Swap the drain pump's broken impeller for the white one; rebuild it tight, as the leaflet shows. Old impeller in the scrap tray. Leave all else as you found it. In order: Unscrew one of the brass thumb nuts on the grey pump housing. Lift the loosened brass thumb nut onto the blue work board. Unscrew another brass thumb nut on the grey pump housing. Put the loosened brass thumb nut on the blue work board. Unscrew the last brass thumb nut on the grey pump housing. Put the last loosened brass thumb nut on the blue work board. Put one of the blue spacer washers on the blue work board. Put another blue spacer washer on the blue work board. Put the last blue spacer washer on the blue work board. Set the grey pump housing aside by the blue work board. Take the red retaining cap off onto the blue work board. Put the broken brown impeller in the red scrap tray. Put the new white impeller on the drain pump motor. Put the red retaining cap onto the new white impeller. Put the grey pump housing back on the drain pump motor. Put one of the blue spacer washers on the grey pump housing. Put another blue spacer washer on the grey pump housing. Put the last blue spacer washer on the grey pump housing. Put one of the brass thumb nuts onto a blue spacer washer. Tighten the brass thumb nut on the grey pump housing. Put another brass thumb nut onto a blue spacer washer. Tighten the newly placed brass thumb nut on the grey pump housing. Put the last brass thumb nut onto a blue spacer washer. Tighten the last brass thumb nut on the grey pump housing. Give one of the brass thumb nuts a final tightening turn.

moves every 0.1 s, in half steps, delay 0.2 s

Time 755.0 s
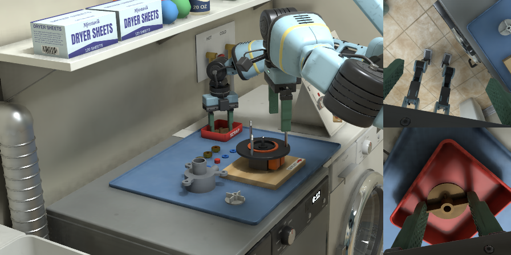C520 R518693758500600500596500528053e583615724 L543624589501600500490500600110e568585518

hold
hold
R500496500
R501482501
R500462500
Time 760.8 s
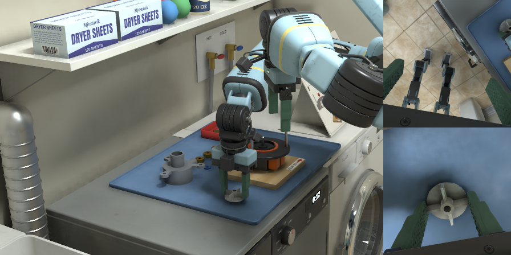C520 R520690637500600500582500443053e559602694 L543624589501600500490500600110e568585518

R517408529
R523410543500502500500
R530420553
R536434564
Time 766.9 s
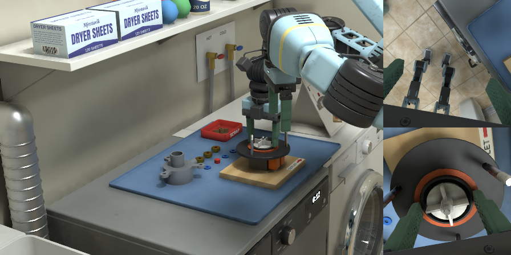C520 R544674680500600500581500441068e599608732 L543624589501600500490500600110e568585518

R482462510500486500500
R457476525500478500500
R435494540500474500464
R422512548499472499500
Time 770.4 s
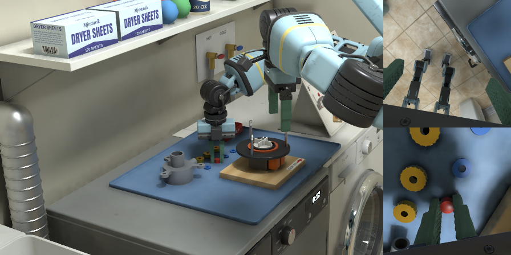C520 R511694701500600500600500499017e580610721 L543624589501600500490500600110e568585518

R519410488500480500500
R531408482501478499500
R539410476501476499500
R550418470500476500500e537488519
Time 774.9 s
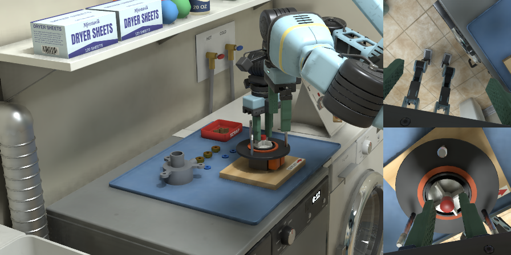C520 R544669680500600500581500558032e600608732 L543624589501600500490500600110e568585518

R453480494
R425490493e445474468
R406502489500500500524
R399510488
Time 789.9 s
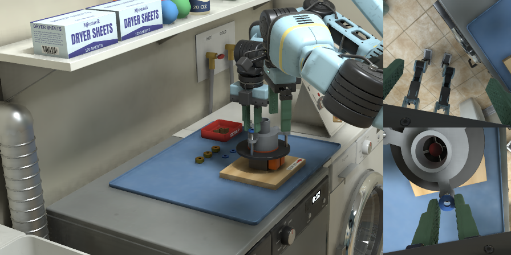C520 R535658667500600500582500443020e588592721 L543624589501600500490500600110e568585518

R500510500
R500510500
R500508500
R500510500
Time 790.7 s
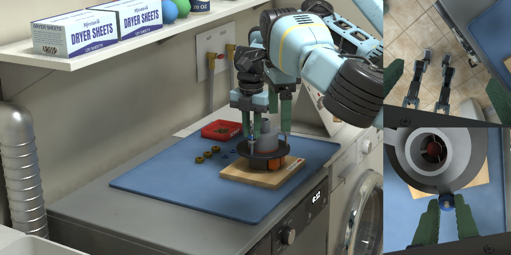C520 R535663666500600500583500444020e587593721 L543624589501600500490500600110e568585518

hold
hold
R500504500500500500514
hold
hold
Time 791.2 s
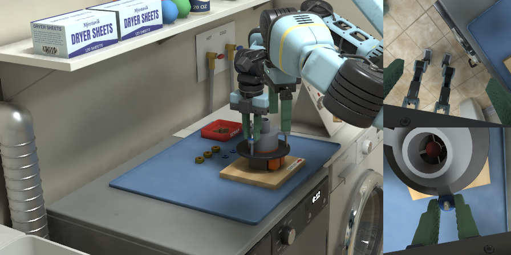C520 R535664666500600500583500444020e587593721 L543624589501600500490500600110e568585518

hold
R500496500
R500484500e503502503
R499472504
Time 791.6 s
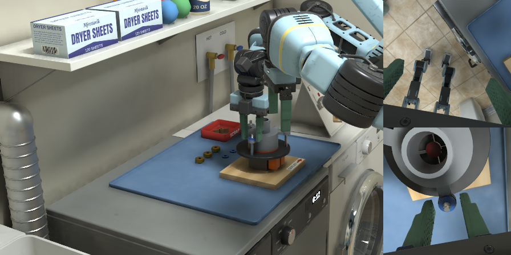C520 R535665666500600500583500444034e586593721 L543624589501600500490500600110e568585518

R491468524500496500500
R482472549500492500500
R473490573500490500500
R465510593500490500500
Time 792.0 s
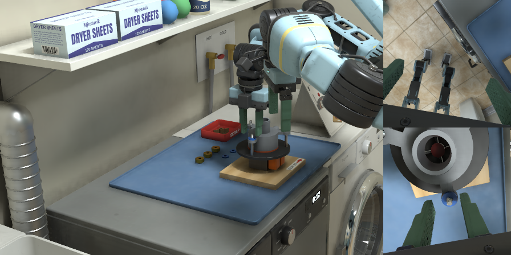C520 R534659669500600500583500444034e588593722 L543624589501600500490500600110e568585518

R462532599500490500500
R463550595501490501500
R466564589501490501500e500536511
R467572582500488500500e496534507
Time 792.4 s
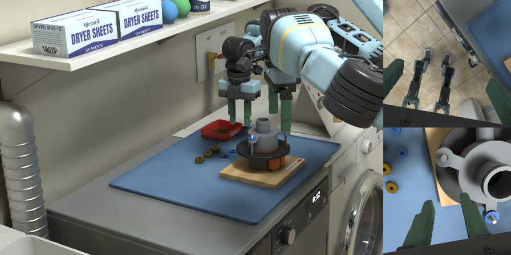C520 R527661687500600499587499451034e593598727 L543624589501600500490500600110e568585518

R473580570500488500500e490528502
R476582557501490501500e487526499
R484568537501490501500
R494550519501492501500
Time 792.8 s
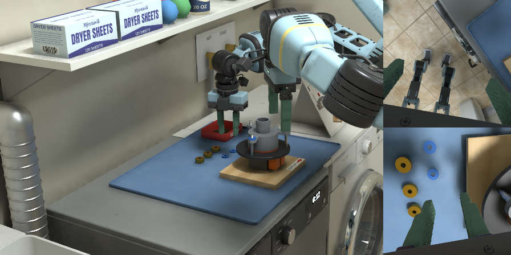C520 R520676705501600499591499458034e592605728 L543624589501600500490500600110e568585518

R497528506501494501500
hold
hold
hold
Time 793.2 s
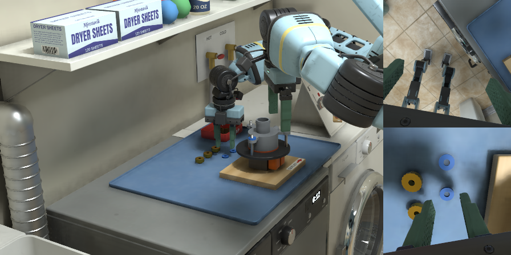C520 R518688711500600500593500464034e589608727 L543624589501600500490500600110e568585518

R500512500
R499526499
R499534499
R500532500
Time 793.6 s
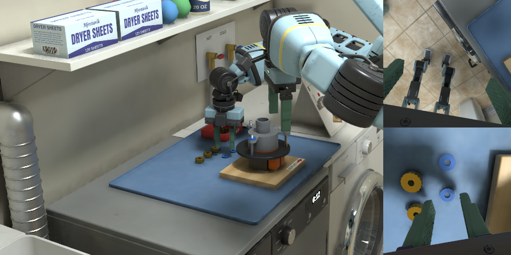C520 R518690711500600500593500464034e589608727 L543624589501600500490500600110e568585518

R500522500
R500512500
hold
hold
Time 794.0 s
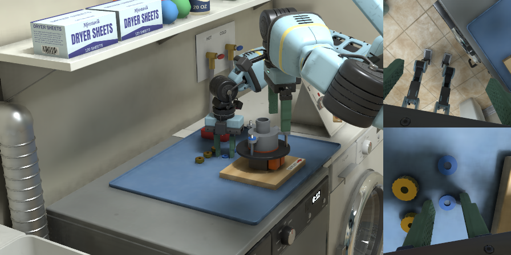C520 R518695710500600500593500464034e587610726 L543624589501600500490500600110e568585518

R500500500500500500466
hold
hold
hold
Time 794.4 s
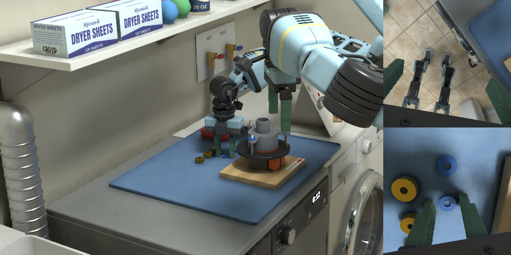C520 R518696710500600500593500464024e587610726 L543624589501600500490500600110e568585518

hold
hold
R500484500500506500500
R501466499500514500500
R504442498500524500500
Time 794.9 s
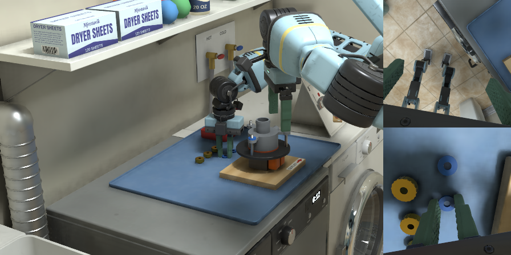C520 R518695710500600500593500464020e587610726 L543624589501600500490500600110e568585518

R508422497500532500500
R515410490499538499500e532484513
R524406484499540499500
R532410478501540499500
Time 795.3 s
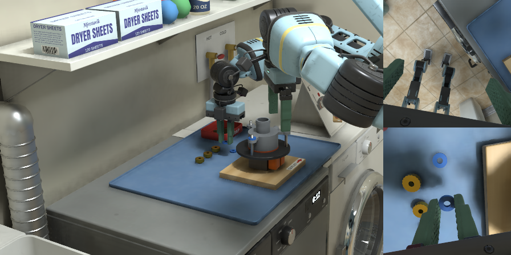C520 R519681710499600500584501446020e591606728 L543624589501600500490500600110e568585518

R541414470501542499500
R555426461499544499500
R565438454499544499500
R570454448500544497500
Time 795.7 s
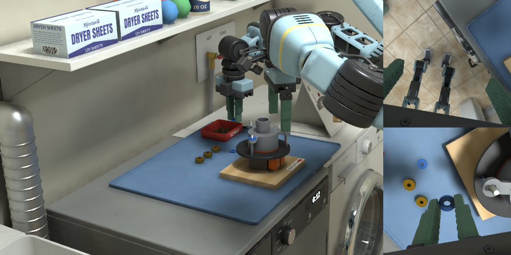C520 R527662704499600500563500422020e598603731 L543624589501600500490500600110e568585518

R577468444500544497500
R580482441499544499500
R580494441500542500500
R577506444500540497500
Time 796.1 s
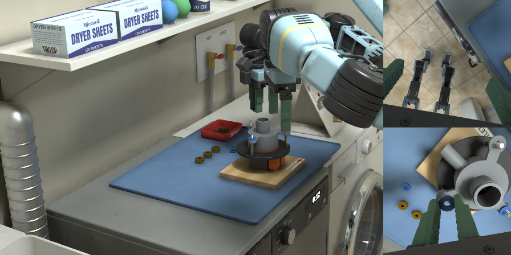C520 R540653694500600500538500408020e606605734 L543624589501600500490500600110e568585518

R570514448500538497500
R553516461499536499500
R533516476499534499500
R515510490499522499500
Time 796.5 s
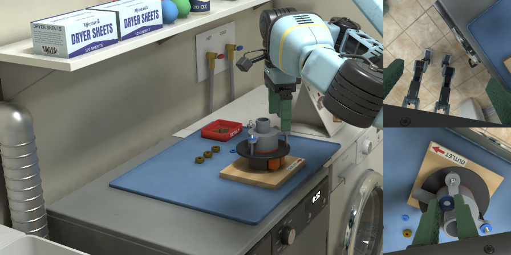C520 R558654681500600501505501400020e610609736 L543624589501600500490500600110e568585518

R504504496
hold
hold
hold
R499504501
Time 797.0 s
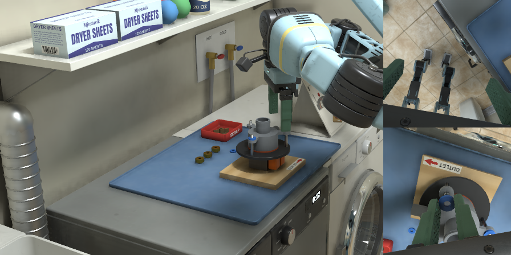C520 R561655678500600500492500400020e611610736 L543624589501600500490500600110e568585518

R499508501
R497512500
R497512500
R497510500
R497510500
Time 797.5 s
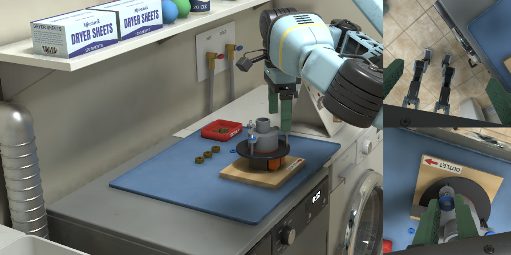C520 R561657679500600500492500400020e611611736 L543624589501600500490500600110e568585518

R496512502
R499512501
R500510500
R500508500
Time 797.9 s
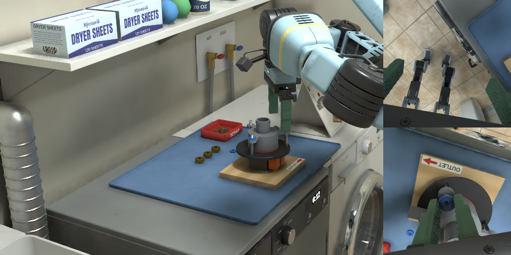C520 R560659679500600500492500400020e611611736 L543624589501600500490500600110e568585518

R500508500
R500510500
R500510500
R500510500
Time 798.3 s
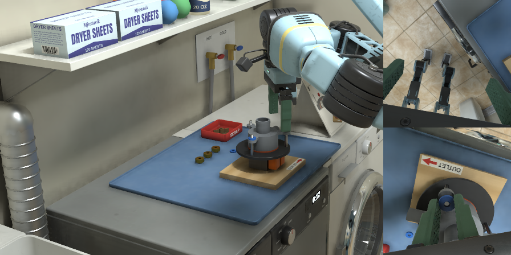C520 R560661679500600500492500400020e611612736 L543624589501600500490500600110e568585518

R500512500
R500510500
R500506500
hold
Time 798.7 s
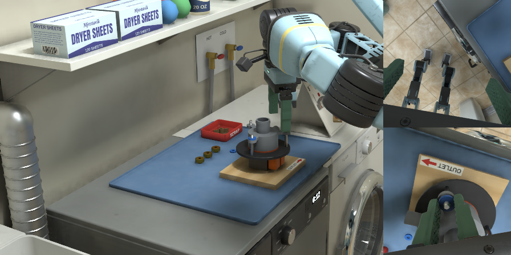C520 R560664679500600500492500400020e611613737 L543624589501600500490500600110e568585518

hold
R500500500
hold
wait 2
R500500500500500500514
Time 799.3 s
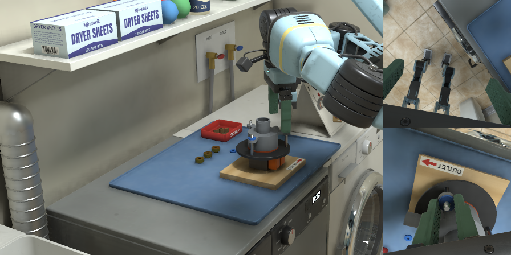C520 R560664679500600500492500400020e611613737 L543624589501600500490500600110e568585518

hold
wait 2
R500498500
R500484500
R496468504
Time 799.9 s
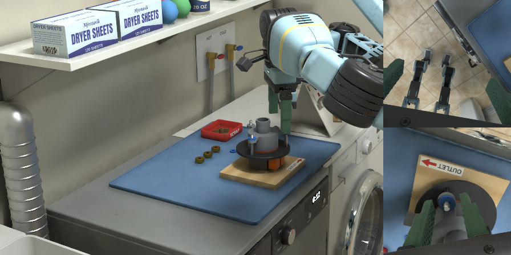C520 R560664679500600500492500400034e611613737 L543624589501600500490500600110e568585518

R485448516
R474436531500498500500
R461440548
R448456561500498500500
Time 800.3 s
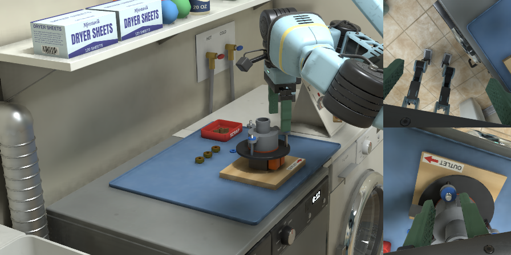C520 R559657680500600500492500400034e611611736 L543624589501600500490500600110e568585518

R440484570
R437514573500498500500
R439542571
R443560567501498501500
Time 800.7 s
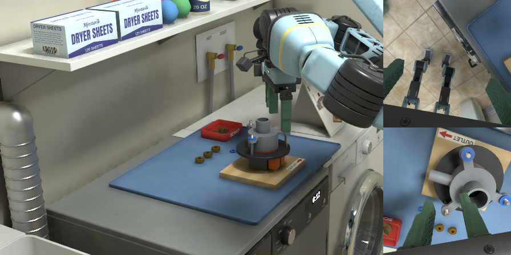C520 R548648693500600499494499400034e610608736 L543624589501600500490500600110e568585518

R448572561501496501500
R451578555
R455584551501498501500
R459588547501498501500e470504491
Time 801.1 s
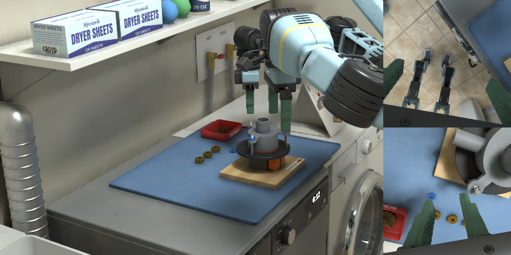C520 R536660707500600499495499400034e608608735 L543624589501600500490500600110e568585518

R466588539e466508490
R473584529501498501500
R484566518
R493544507
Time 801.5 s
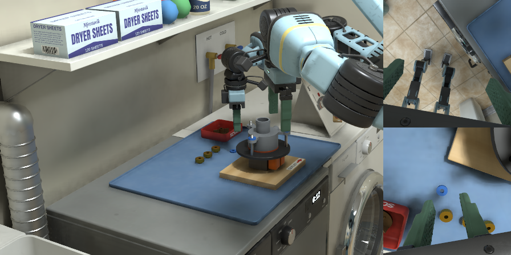C520 R527678718501600500497500400034e601608733 L543624589501600500490500600110e568585518

R497522503499498501500
hold
hold
R500502500
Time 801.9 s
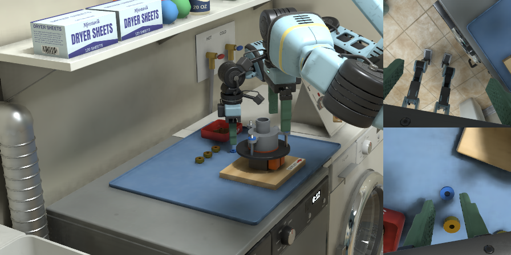C520 R525688720500600500498500400034e597609731 L543624589501600500490500600110e568585518

R500512500
R500526500
R500532500
R500532500
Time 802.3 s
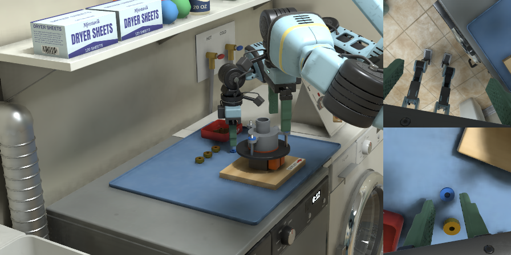C520 R525689720500600500498500400034e597609731 L543624589501600500490500600110e568585518

R500522500
R500512500
hold
hold
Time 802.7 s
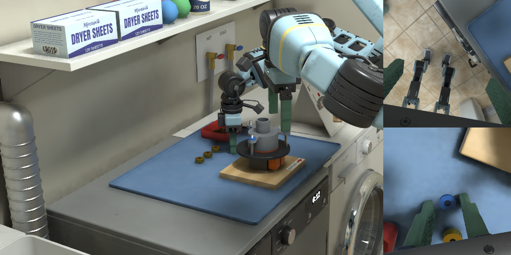C520 R525695720500600500498500400034e595610731 L543624589501600500490500600110e568585518

R500500500500500500466
hold
hold
hold
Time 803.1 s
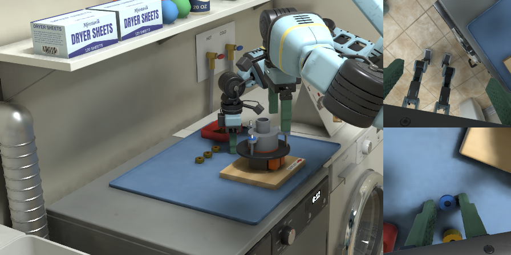C520 R525696720500600500498500400024e595610730 L543624589501600500490500600110e568585518

hold
hold
R501484499500510500500
R503464497500520500500
R507440487500532500500
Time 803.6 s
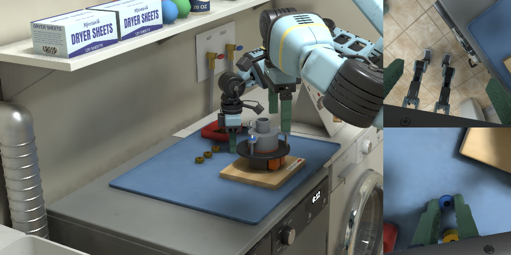C520 R525695720500600500497500400020e595610730 L543624589501600500490500600110e568585518

R512420476501544499500
R519410463501552499500e527490509
R524410451500556500500
R528414444499558499500
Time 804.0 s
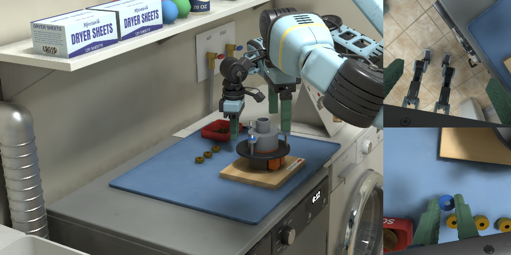C520 R527681716500600500470500405020e599607732 L543624589501600500490500600110e568585518

R528418438499560499500
R530428435500558497500
R530438435499556499500
R522460450499552499500
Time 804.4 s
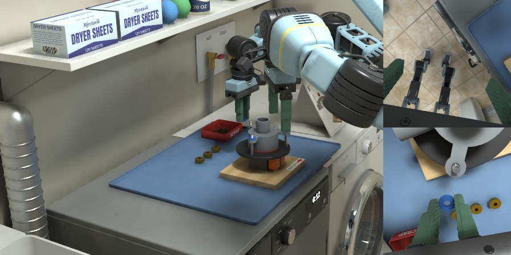C520 R532662704499600500432500427020e604604733 L543624589501600500490500600110e568585518

R516484466499546499500
R508498483499528499500
R503500494500510500500
hold
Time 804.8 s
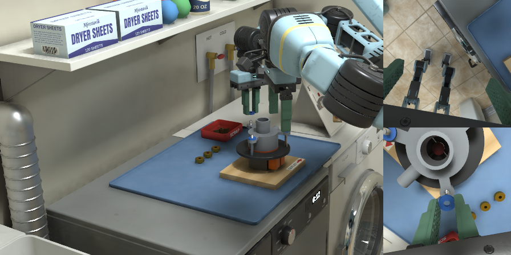C520 R537655694500600500411500455020e604600732 L543624589501600500490500600110e568585518

hold
hold
R499504501
R497510503
R499512504e496512502
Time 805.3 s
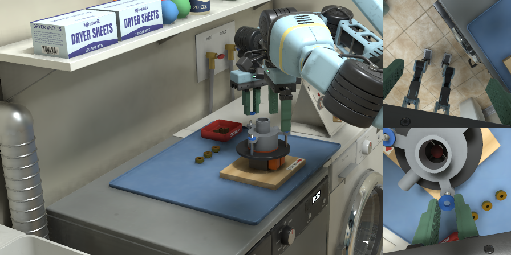C520 R537655694500600500410500457020e604600732 L543624589501600500490500600110e568585518

R500512503
R500510503
R497510503
R497510503
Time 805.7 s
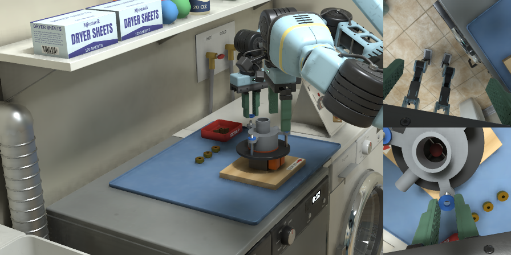C520 R537658695500600500410500457020e604601732 L543624589501600500490500600110e568585518

R499510501
R500510500
R500508500
R500506500
